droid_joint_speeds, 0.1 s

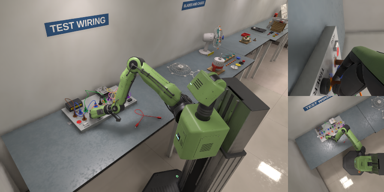R joints -52 134 115 -56 90, 543 -440 43, 31 -72 -63, 94 34 7, 0, tips 9 38 123, 16 58 126, 7 45 62, -11 43 56. Torso joints 497. Base. Camera 506 550 957, -24 -76 -61, -97 23 9

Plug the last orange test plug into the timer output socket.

[0.03, -0.05, -0.01, 0.07, -0.09, 1.00, 0.000, 0.000, 0.000, 0.000, 0.000, 0.000, 0.000, 0.000, 0.000, 0.000, 0.000, 0.000, 0.000, 0.000, 0.000, 0.00]
